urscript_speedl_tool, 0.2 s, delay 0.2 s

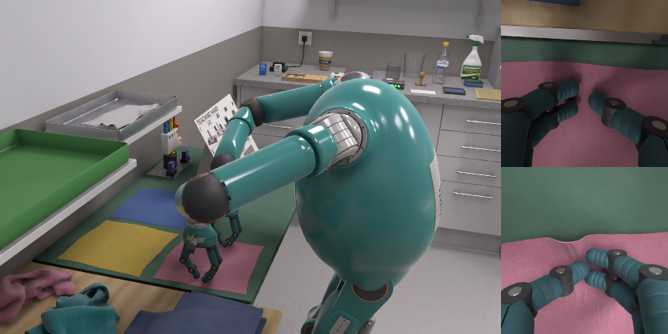R -54 762 1365, 2 100 0, 96 -2 -28, 0, tips 0 -5 140, 12 9 143, -12 7 143. L -103 760 1184, 3 100 -1, -96 4 27, 9, tips 0 12 143, 12 -13 145, -12 -14 145. Base. Camera 776, 1 36 93, 100 -3 0

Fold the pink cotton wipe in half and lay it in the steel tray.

speedl(in_tool([0.000, -0.001, 0.003, 0.00, 0.00, 0.00]), a=5) # right
rq_move(250) # right
set_thumb([0.000, -0.018, 0.009]) # right
set_index([0.000, 0.014, 0.011]) # right
set_middle([0.000, 0.013, 0.006]) # right
speedl(in_tool([0.001, -0.001, 0.010, 0.00, 0.00, 0.00]), a=5) # left
rq_move(223) # left
set_thumb([0.000, 0.094, 0.040]) # left
set_index([0.000, -0.080, 0.030]) # left
set_middle([0.000, -0.071, 0.029]) # left
set_base([0.000, 0.000, 0.00])
